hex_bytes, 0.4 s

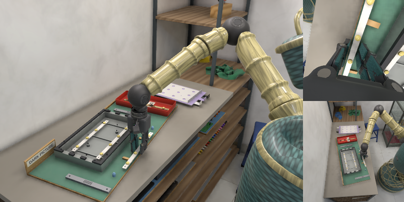R -41 708 968, 0 100 -1, -92 0 39, 27. Camera 741, 1 46 89, 100 -1 0

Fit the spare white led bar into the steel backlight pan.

805807811800800800EBF
